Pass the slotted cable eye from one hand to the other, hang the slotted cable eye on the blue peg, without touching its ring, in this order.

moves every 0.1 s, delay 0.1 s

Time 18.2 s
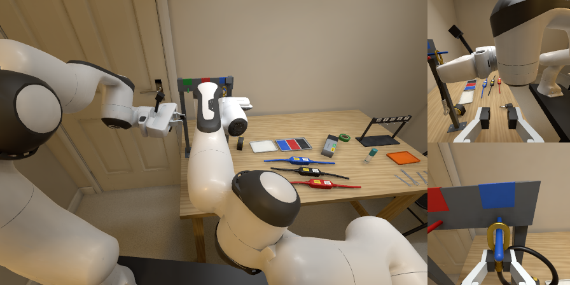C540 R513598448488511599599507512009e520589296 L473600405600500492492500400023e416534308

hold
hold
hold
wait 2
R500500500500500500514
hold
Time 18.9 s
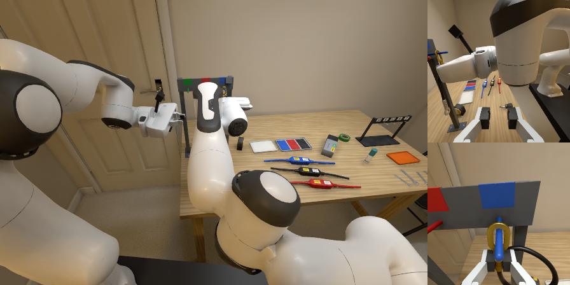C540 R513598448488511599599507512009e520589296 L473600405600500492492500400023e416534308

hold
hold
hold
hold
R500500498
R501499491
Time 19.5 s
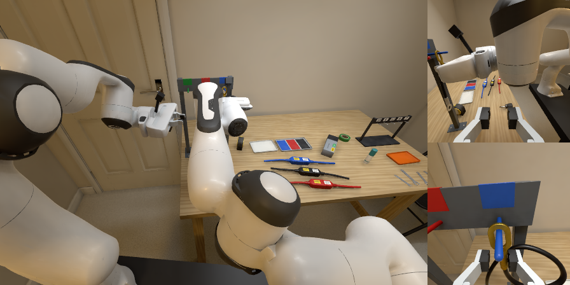C540 R513598448488511599599507511023e520589296 L473600405600500492492500400023e416534308

R502498482
R504496470
R505496461
R505495457
R505496460500500500522
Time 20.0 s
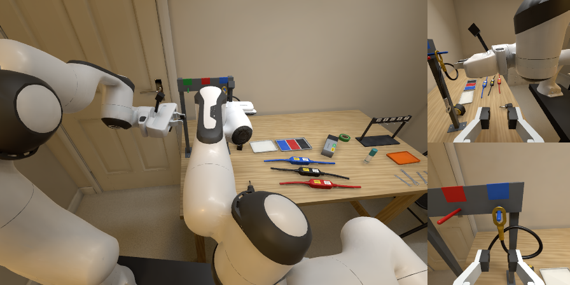C540 R515596433487510599599507512023e519587283 L473600405600500492492501400023e416534309

R505497469
R503498480
R501499491
hold
hold
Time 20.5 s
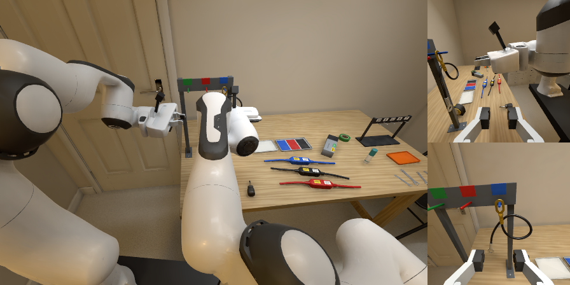C540 R516595421487510599599507512045e520585268 L473600405600500492492500400023e416534309

hold
hold
hold
hold
hold
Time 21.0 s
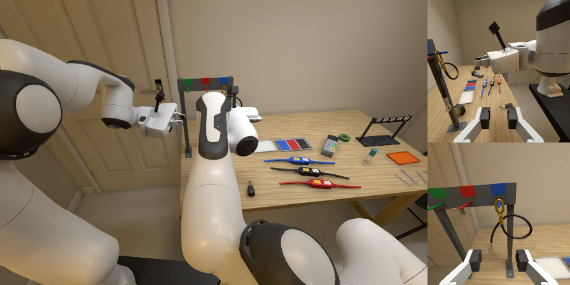C540 R516595421487510599599507512045e520585268 L473600404600500492492500400023e416534308

hold
hold
hold
hold
hold
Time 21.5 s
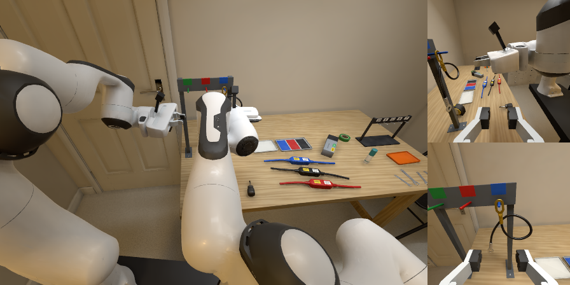C540 R516595421487510599599507512045e520585268 L473600404600500492492500400023e416534308

hold
hold
hold
hold
hold
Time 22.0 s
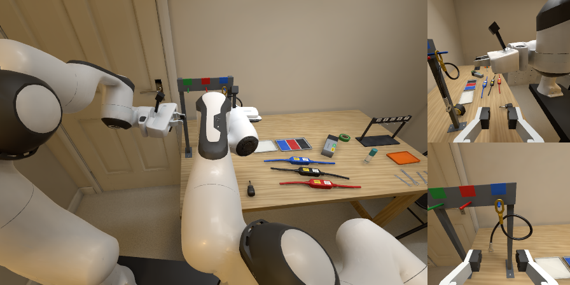C540 R516595421487510599599507512045e520585268 L473600404600500492492500400023e416534308

hold
hold
hold
hold
hold
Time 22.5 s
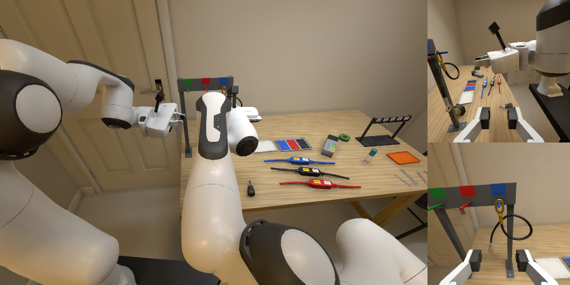C540 R516595421487510599599507512045e520585268 L473600404600500492492500400023e416534308

done
